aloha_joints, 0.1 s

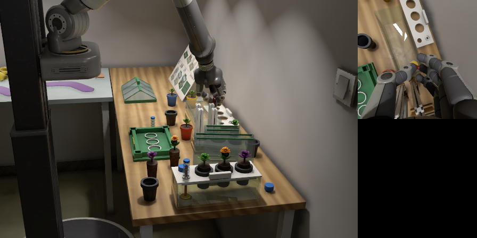R joints 32 46 29 115 10 12 -6, 617 33 174, 29 33 -90, 90 -40 14, 4, tips 0 -13 176, 30 7 177, 0 14 178, -30 7 177. Torso joints 899. Base. Camera 132 -1495 734, 20 90 -38, 98 -21 2
[0.552, 0.807, 0.508, 2.004, 0.169, 0.201, -0.101, 0.02, 0.000, -0.013, 0.176, 0.030, 0.007, 0.177, 0.000, 0.014, 0.178, -0.030, 0.007, 0.177, 0.899, 0.000, 0.000, 0.000]

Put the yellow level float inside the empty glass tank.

[0.552, 0.837, 0.503, 1.995, 0.169, 0.176, -0.103, 0.00, 0.000, -0.008, 0.174, 0.030, 0.007, 0.177, 0.000, 0.007, 0.176, -0.030, 0.007, 0.177, 0.899, 0.000, 0.000, 0.000]
